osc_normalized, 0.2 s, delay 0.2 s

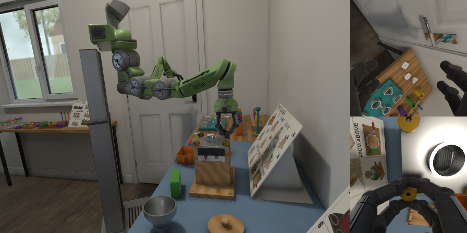R 434 -646 192, 1 0 -100, -89 47 -1, 0, tips 19 -3 144, 18 4 145, -18 2 144, -18 -4 145. L 512 430 328, 52 27 -81, 72 38 59, 98, tips 19 57 147, 18 -57 147, -18 -57 147, -18 57 147. Base. Camera 49 -1425 466, 21 95 -21, 97 -24 -8

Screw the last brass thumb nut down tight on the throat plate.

[-0.001, 0.005, -0.001, 0.000, 0.003, -0.708, 1.00, 0.000, 0.000, 0.000, 0.000, 0.000, 0.000, 0.000, 0.000, 0.000, 0.000, 0.000, 0.000, 0.000, 0.000, 0.000, 0.000, 0.000, 0.000, -0.55, 0.000, 0.000, 0.000, 0.000, 0.000, 0.000, 0.000, 0.000, 0.000, 0.000, 0.000, 0.000, 0.000, 0.000, 0.000]
